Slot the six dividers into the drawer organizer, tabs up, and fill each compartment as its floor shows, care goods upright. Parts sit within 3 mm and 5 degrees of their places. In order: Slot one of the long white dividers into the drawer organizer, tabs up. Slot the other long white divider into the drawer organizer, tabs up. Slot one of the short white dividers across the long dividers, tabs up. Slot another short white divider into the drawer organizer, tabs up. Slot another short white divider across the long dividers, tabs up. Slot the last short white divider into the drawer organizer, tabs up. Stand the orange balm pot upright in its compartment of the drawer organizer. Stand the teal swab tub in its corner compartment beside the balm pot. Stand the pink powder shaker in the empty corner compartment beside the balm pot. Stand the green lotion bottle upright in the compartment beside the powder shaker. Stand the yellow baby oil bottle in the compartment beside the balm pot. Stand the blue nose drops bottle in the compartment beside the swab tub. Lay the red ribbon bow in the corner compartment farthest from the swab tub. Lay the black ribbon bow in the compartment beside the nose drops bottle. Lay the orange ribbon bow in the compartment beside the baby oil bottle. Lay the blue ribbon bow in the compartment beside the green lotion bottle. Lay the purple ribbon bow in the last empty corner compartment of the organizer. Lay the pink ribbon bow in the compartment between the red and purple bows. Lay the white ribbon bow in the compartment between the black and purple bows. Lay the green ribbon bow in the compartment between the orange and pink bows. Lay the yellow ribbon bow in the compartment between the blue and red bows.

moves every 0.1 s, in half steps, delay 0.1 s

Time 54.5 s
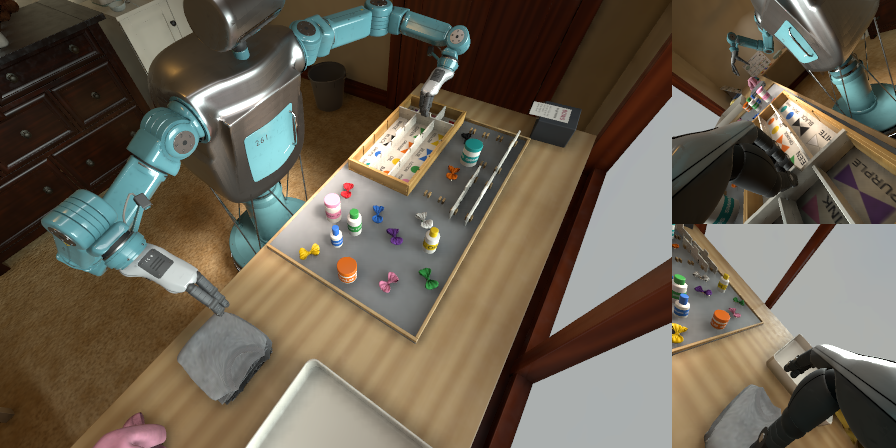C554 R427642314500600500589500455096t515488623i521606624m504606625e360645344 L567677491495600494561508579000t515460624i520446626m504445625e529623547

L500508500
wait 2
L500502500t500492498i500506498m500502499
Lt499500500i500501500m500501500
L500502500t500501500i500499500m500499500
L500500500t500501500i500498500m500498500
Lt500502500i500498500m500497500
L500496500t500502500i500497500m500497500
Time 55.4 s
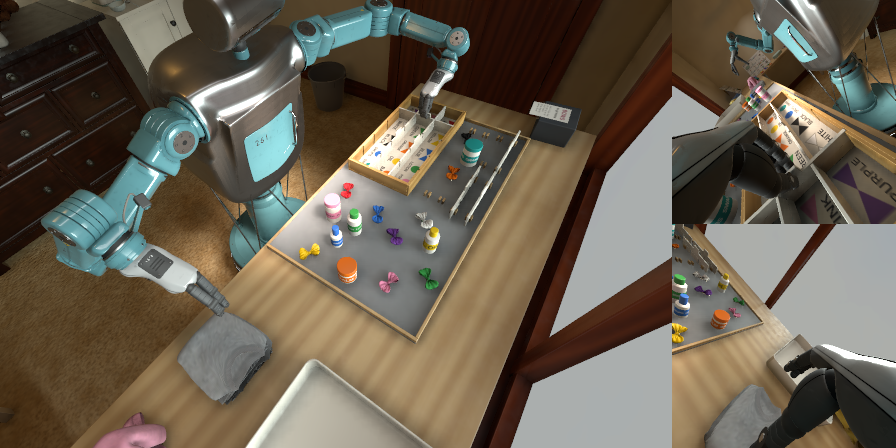C554 R427642314500600500589500455096t515488623i521606624m504606625e360645344 L567677491495600494561508579005t515463625i520443626m504443626e529623547

L500482500t500507500i500494500m500494500
L505466497500496500500t500505500
L529462478502478499500
L558464455502456499500i501499500
L578470438504438498500
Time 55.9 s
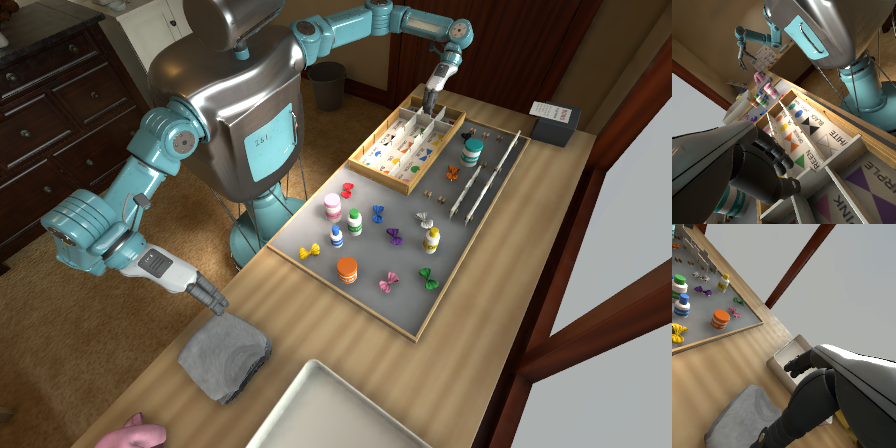C554 R427642314500600500589500455096t515488623i521606624m504606625e360645344 L573670486497600494548507588016t515468625i521438626m504437626e530623545

L588476432504430498500
L591480428504426498500e527498458
L593484427504424498500e529496453
L593484427504424498500e529492448
L594486426502424499500
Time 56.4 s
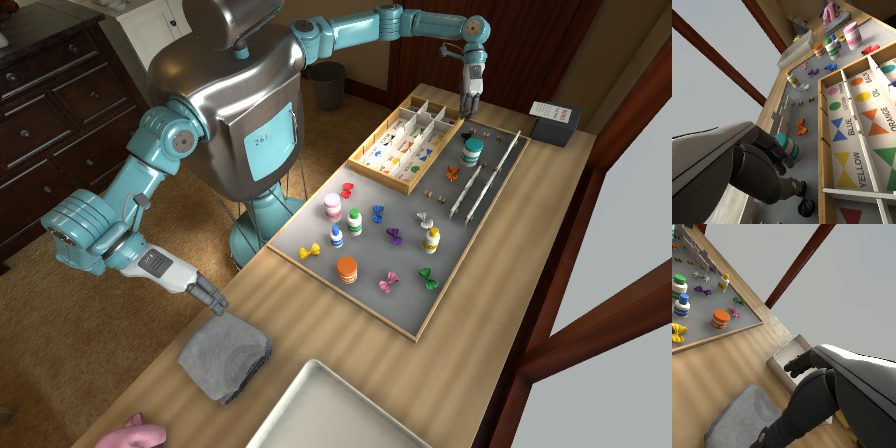C554 R427642314500600500589500455096t515488623i521606624m504606625e360645344 L597665468500600497484503599016t515469625i521438626m504437626e538623533

L594486426502424499500
L593488427504426500500
L590492431504430500500
L582498438502436499500
L559506454502452499500
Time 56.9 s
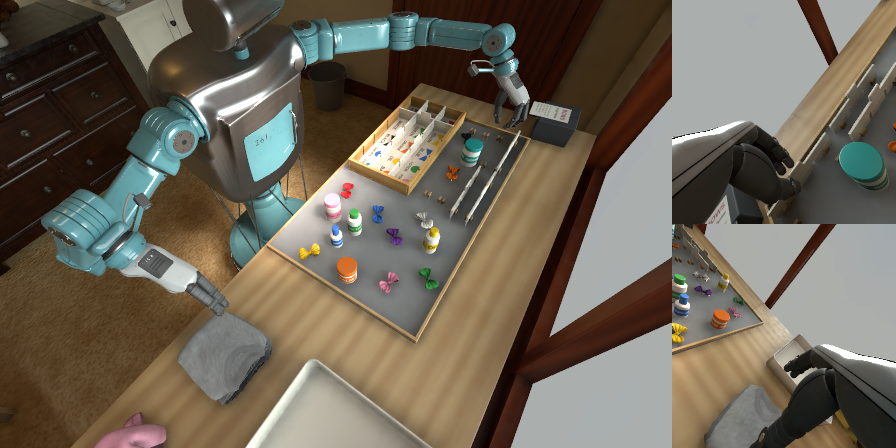C554 R427642314500600500589500455096t515488623i521606624m504606625e360645344 L620662450499600499429500570016t515469625i521438626m504437626e546620508

L538510473502470499500
L518508488501484497500
L507506496
hold
hold
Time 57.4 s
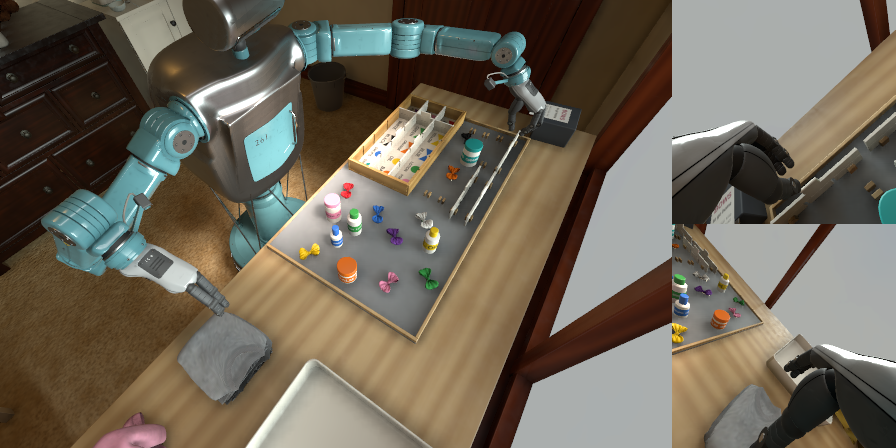C554 R427642314500600500589500455096t515488623i521606624m504606625e360645344 L625664446500600500419500559016t515469625i521438626m504437626e546620500

hold
hold
L502518499
L502540499
L502556499
L502560499
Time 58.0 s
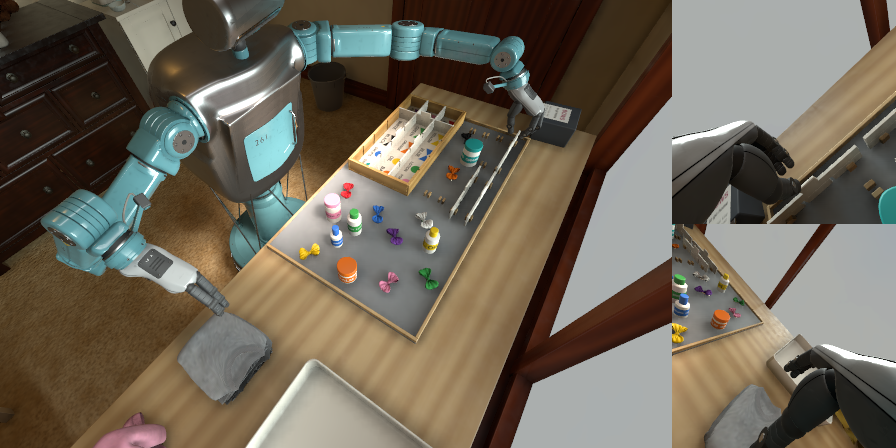C554 R427642314500600500589500455096t515488623i521606624m504606625e360645344 L625669446500600500419500559016t515469625i521438626m504437626e546623499

L499550498
L499536498
L500518500
hold
hold
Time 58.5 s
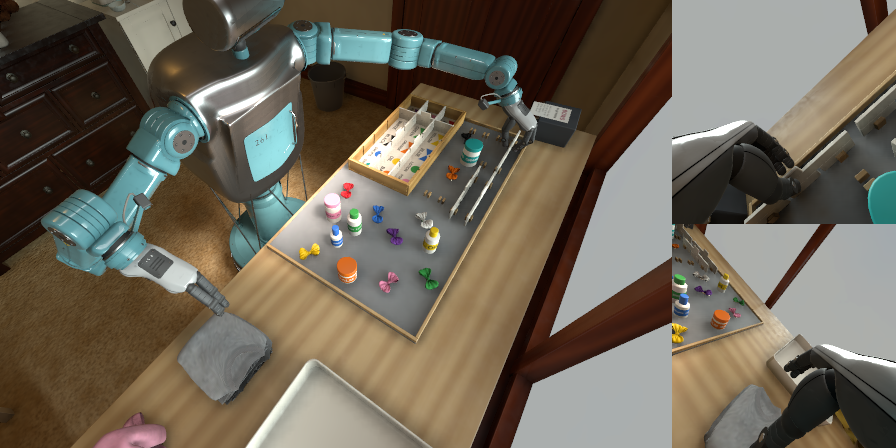C554 R427642314500600500589500455096t515488623i521606624m504606625e360645344 L626679446500600500419500559016t515469625i521438626m504437626e546627498

Lt500495500i500505500m500503500
Lt500493500i500507500m500506500
Lt500493499i500507499
Lt500493499i500508499m500506499
L500496500t500494500m500506500
